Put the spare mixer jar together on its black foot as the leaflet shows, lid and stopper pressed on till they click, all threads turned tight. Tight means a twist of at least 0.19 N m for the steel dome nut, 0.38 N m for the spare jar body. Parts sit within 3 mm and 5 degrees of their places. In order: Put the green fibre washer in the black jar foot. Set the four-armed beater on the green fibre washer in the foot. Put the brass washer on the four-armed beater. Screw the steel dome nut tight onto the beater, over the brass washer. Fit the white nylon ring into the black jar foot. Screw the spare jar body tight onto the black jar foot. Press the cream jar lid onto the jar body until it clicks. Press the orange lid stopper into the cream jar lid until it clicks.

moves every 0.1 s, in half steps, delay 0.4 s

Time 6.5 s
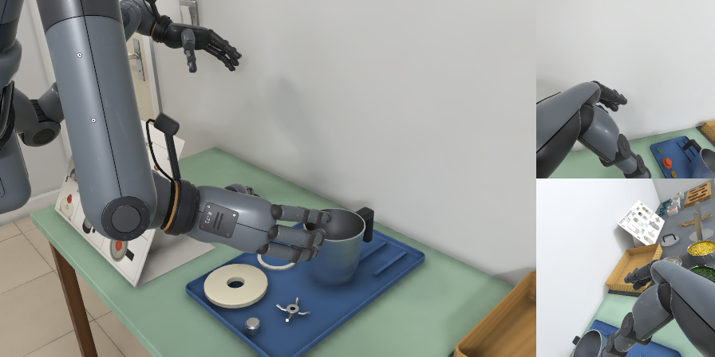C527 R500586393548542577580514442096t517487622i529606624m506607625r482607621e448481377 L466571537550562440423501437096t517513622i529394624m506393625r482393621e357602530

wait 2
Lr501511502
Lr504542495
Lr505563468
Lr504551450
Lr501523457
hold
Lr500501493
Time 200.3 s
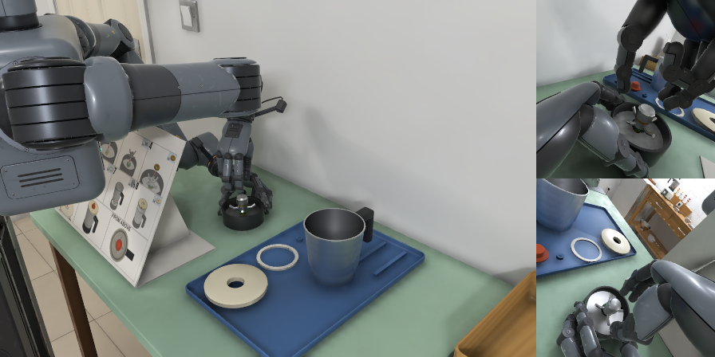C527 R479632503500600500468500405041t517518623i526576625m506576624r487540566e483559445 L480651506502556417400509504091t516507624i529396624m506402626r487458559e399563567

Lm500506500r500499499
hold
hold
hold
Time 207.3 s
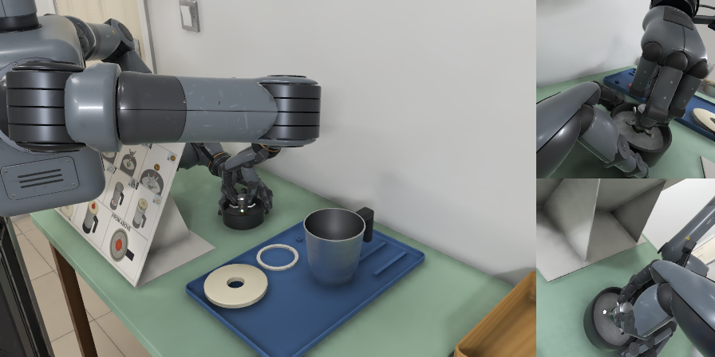C527 R478640499499600499413500549015t517530623i525560624m506565625r486543557e503557409 L480651506502556417400509504090t516507623i529398625m506403626r486457556e400563567

R504502500500516500500 Lm499507500
R504500500500516498500e502484496 Lm499507500
R500500500500500500500 L500500500500500500500m499507500
Lm499507500
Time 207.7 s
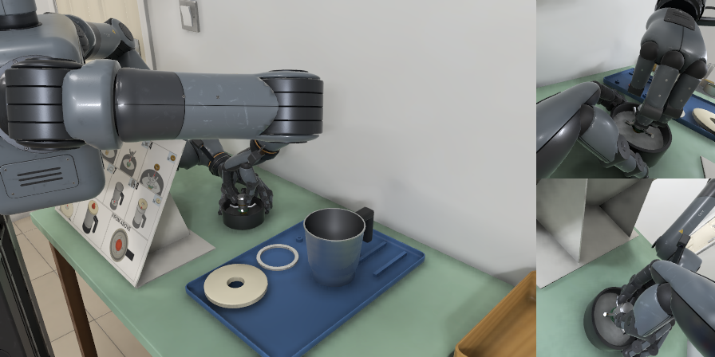C527 R478640499499600500418500557015t516530623i525560624m506565625r486543557e504555407 L480651506502556417400509504090t516507623i529398625m506403626r486457556e400563567

Lm499507500
Lm499506500
Lm499506500
Lm499507500
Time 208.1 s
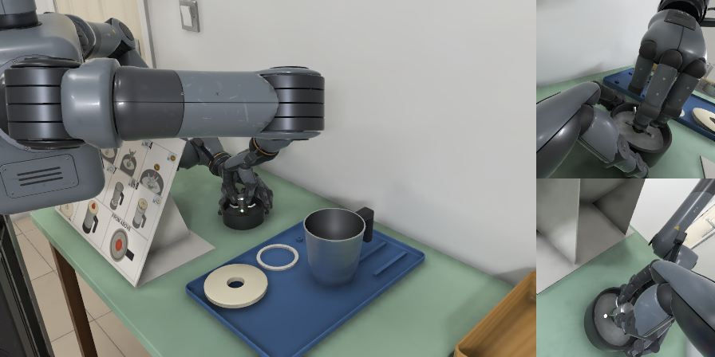C527 R478640499499600500422499562015t516530623i525559624m506565625r486543557e504554406 L480651506501556417400509505090t516507623i529398625m506403626r486457556e400563567

R502500500500514498500 Lm499507500
R500500500500538498500t508534484i499486494m500479489 Lm499507500
R500500500500538500500 Lm499507500
Lm499507500
Rt501528487i499492497m500475488 Lm499507500
R510498503500502498500i499486495m500485494 Lt500483502i499517504m499509501
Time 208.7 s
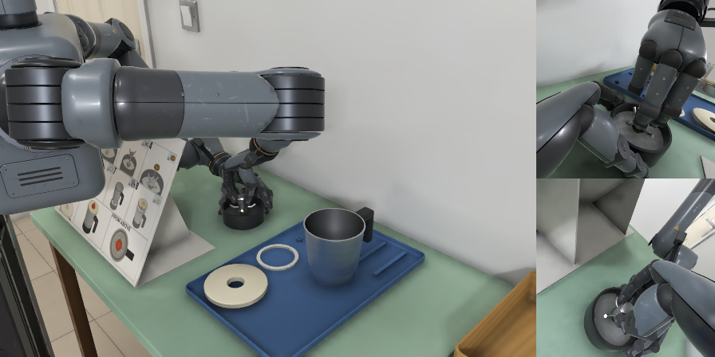C527 R478640499499600500424499565015t515530623i525559624m506565625r486543557e505554406 L480651506501556417400509505090t516507623i529398625m506403626r486457556e400563567

Lm499509501
R498500500500500500500t499521489i499483493m500487494 Lt498484501i499519504m499510500
Ri499483493m500486493
Rt499523488i499483493 Li499520504m499510500
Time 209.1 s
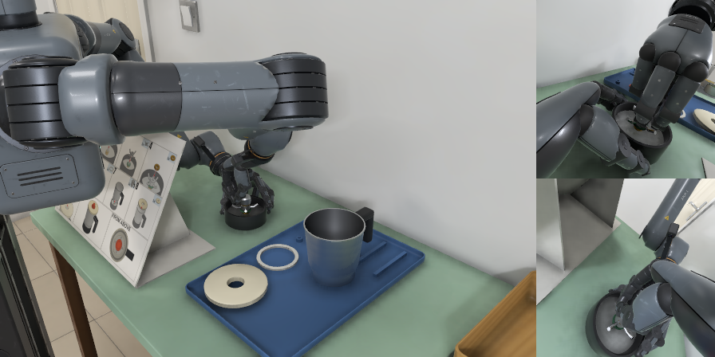C527 R477640499498600500435499576000t523545618i524555622m506558622r486543557e505550405 L481650506501556417400508504089t519504624i529396624m506402626r486457556e400563567

R508498499i498481493m500489495
Ri498480492m500489495 Lt498483502i499518504m499508501
Rt501515492i499482492m500491495
Rt500498501i500496497m500504500r500498503
